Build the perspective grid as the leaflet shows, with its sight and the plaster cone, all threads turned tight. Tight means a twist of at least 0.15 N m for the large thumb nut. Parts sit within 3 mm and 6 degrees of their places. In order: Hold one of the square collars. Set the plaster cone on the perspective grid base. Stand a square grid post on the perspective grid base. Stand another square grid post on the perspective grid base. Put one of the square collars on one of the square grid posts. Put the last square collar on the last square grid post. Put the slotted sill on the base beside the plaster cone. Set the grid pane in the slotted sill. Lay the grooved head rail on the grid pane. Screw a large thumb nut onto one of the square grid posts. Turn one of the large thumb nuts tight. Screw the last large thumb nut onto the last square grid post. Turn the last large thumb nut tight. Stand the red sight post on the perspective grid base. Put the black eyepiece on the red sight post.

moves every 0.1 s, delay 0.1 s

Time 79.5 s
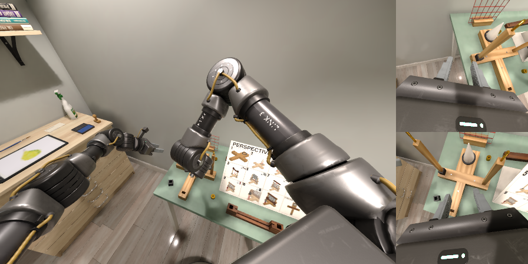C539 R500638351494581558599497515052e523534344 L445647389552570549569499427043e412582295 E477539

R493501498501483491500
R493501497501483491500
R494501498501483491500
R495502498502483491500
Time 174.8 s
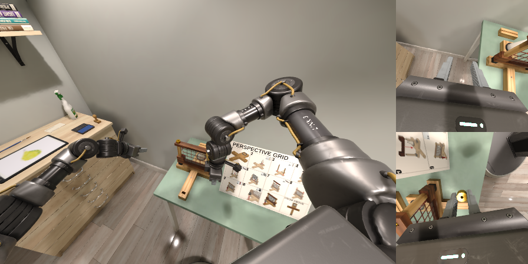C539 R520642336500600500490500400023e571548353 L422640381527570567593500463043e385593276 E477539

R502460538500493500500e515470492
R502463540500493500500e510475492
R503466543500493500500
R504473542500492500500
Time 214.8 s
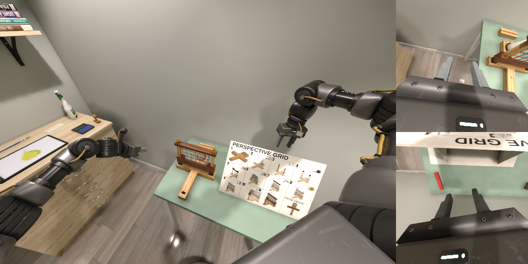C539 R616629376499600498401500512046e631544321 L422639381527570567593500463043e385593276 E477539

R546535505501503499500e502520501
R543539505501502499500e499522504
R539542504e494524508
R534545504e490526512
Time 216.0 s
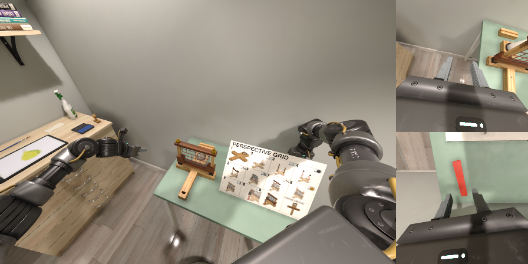C539 R648672378500600498401500515046e622572330 L422639381527570567593500463043e385593276 E477539

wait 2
R500500500
R500502500
R500512501500501500500
R499522501
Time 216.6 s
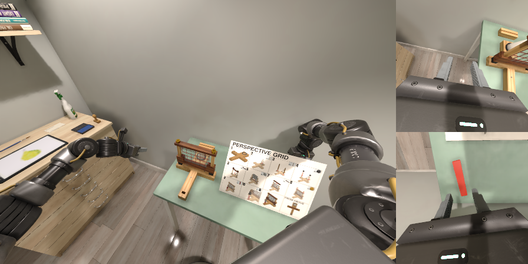C539 R648672379500600499401500515046e622573330 L422639381527570567593500463043e385593276 E477539

R499527501
R500526500
R500521500
R500514500
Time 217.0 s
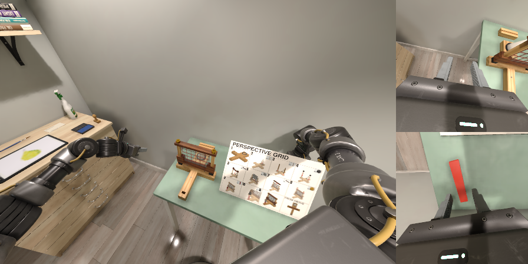C539 R648682379500600498401500516046e616582332 L422639381527570567593500463043e385593276 E477539

R500507500
hold
hold
R500499500500500500460
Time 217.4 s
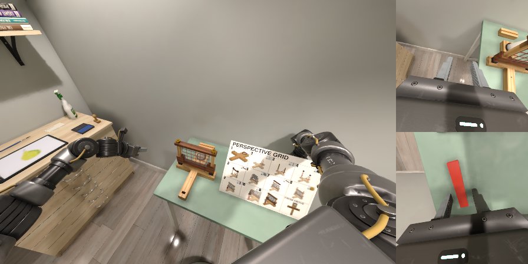C539 R648686379500600498401500516046e613587332 L422639381527570567593500463043e385593276 E477539

R500499500500500500460
R500500500500500500460
R500500500500500500460
hold
hold
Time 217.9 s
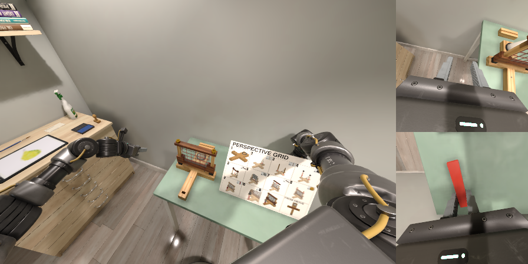C539 R648686379500600498401500516019e613588332 L422639381527570567593500463043e385593276 E477539

R500499500
R500494500
R500487500
R500482499
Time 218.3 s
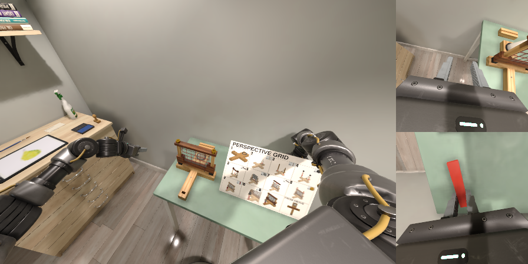C539 R648685379500600499401500516019e613587332 L422639381527570567593500463043e385593276 E477539

R499480499
R499482499
R500486500
R500493500
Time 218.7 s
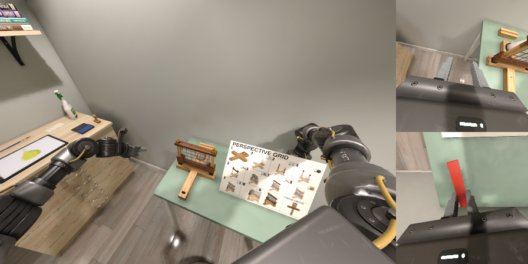C539 R648677379500600499401500516019e618578331 L422639381527570567593500463043e385593276 E477539

hold
hold
hold
R502492495500496500500
R504486489500491500500
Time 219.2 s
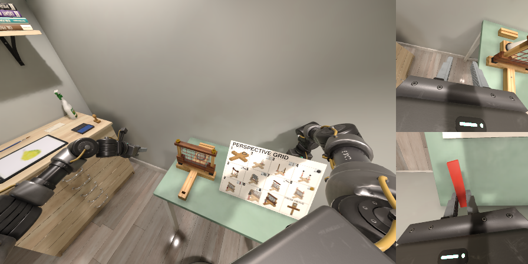C539 R648676379500600498401500516019e619577331 L422639381527570567593500463043e385593276 E477539

R510486476500487500500
R515491463500485500500
R519493455500484500500
R519494454500484501500
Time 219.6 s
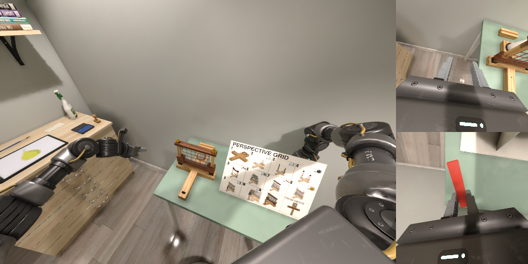C539 R652672370501600498400501499019e631569322 L422639381527570567593500463043e385593276 E477539

R516494460499485501500
R512494469499487500500
R507496482500490500500
R504498492500493500500
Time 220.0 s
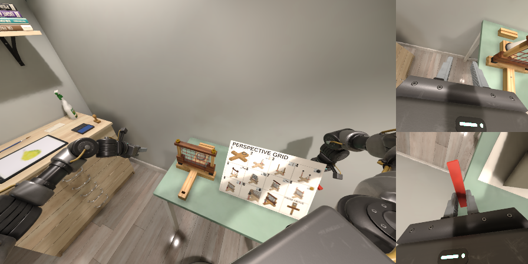C539 R659669354500600498403500478019e642563307 L422639381527570567593500463043e385593276 E477539

R502499498
hold
hold
hold
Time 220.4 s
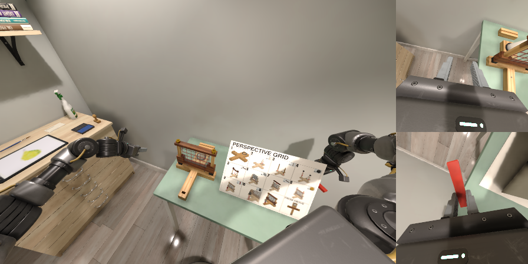C539 R660669351501600498404500472019e643563305 L422639381527570567593500463043e385593276 E477539

hold
B493500493
B481500479
R502499497 L502498498 B467501463
R504499493 L505495495 B455502450
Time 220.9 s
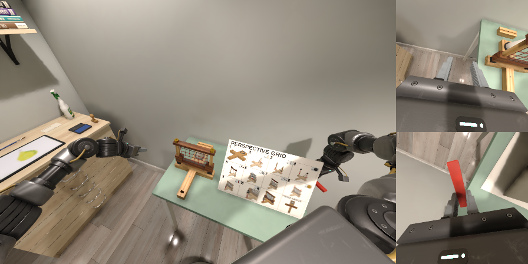C540 R661669351501600497404500472019e645563303 L422640381527570566593499463043e386593274 E477539

B446503441
R502499496 L503497497500500500500 B440504435
B439504434
B440503437
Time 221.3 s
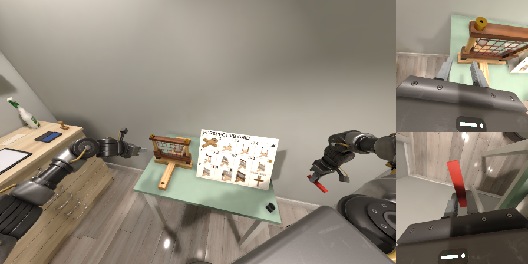C539 R660669351500600498404500472019e643563304 L422639381527570566593500463043e385593276 E477539

B443503440
B450503446
B461502458
R498500503 L497502502 B472501472
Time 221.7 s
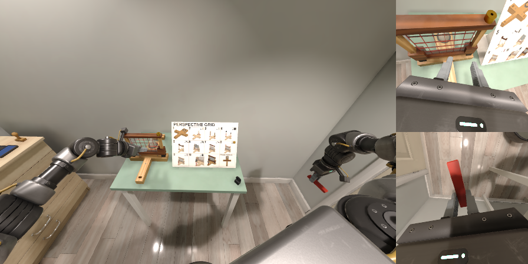C539 R660669351500600499404500472019e643563305 L422639382527570566593499463043e385593277 E477539

B487501487
R495499505 L493504503 B497500501
B501500516
R498500502 B501500530
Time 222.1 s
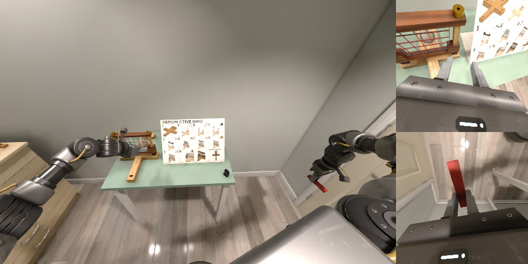C539 R660669352500600499404500472019e643563305 L422639382527570566593500463043e385593277 E477539

R499499500500499500500 L500499498500499500500 B500500543
L499498497 B500500555
R498499500 B500500565
L497501500 B500500570
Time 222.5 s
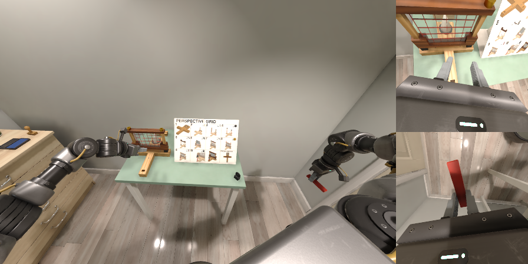C539 R660669352500600498404500471019e643563305 L421639381526570566593500464043e384593276 E477539

R498500502 B500500574
B500500575
L500499498 B500500570
B500501565
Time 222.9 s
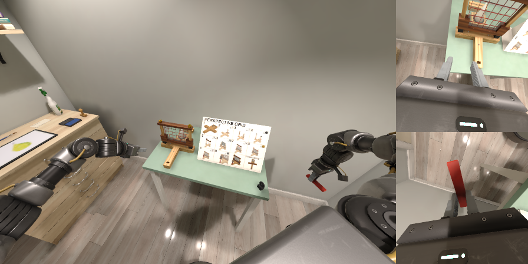C539 R660669352500600498404500471019e641563309 L421639381526570566593499464043e383593272 E477539

B500501557
R501500499 B500501546
L502499501 B500501534
B500501520
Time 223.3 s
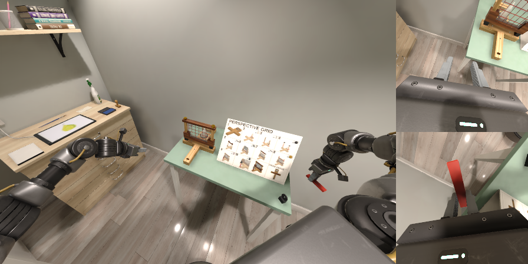C539 R660669352501600498404500471019e643563305 L421639381526570566593499464043e385593275 E477539

R502500498 L502499500
L502500500
hold
hold
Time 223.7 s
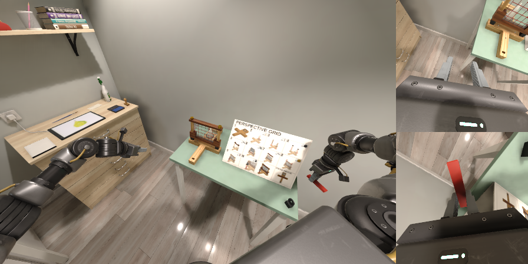C539 R660669351501600498404500471019e643563305 L422639381526570566593499464043e385593276 E477539

hold
R500490501504502499500 B500500500
R500478501509505499500
R498462498512507503500
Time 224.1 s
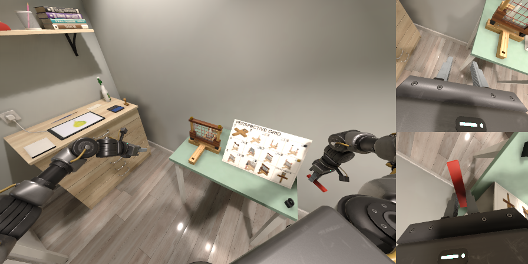C539 R660668351501600500404501472019e644562303 L422639381526570566593499464043e385593276 E477539

R494451495513507508500
R487446494511506513500
R479448494508505516500
R469454496505502518500
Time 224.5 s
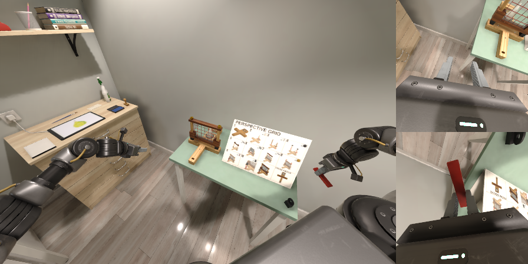C539 R658649351493598517402496481019e652557283 L422639381526570566593499464043e385593276 E477539

R460462498502500520500e504502485
R450474500500497520500e502506496
R443484503499495519500
R439495505499494516500
